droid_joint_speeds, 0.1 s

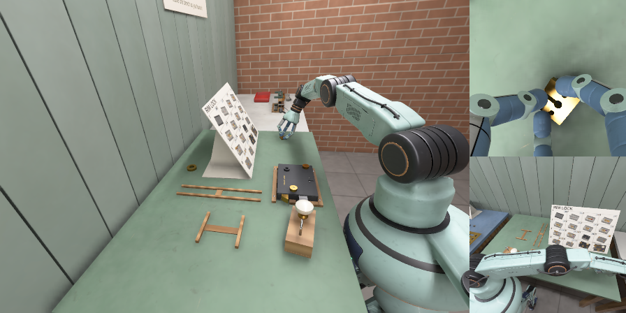R joints 74 72 36 33 74 76, 268 -647 21, 39 13 -91, -86 -30 -41, 19, tips 0 -9 143, 21 5 147, -22 6 147. Torso joints 274. Base. Camera 290 495 524, 20 -85 -49, -98 -20 -6

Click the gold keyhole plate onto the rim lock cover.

[0.02, -0.11, 0.07, 0.00, 0.03, 0.00, 0.97, 0.000, 0.000, 0.000, 0.000, 0.000, 0.000, 0.000, 0.000, 0.000, 0.000, 0.000, 0.000, 0.00]
